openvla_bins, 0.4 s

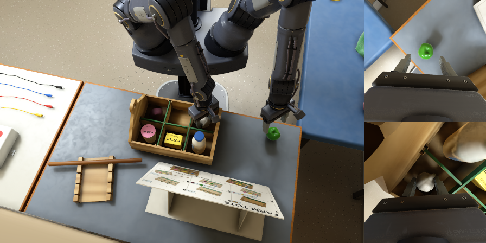R 88 1 1168, 9 51 86, -85 49 -21, 47. L 347 12 1093, 15 59 80, -85 49 -20, 75. Base. Camera 1892, -3 -43 -90

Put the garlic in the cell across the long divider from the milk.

128 129 130 128 128 128 138 128 128 128 128 128 128 174 128 128 128
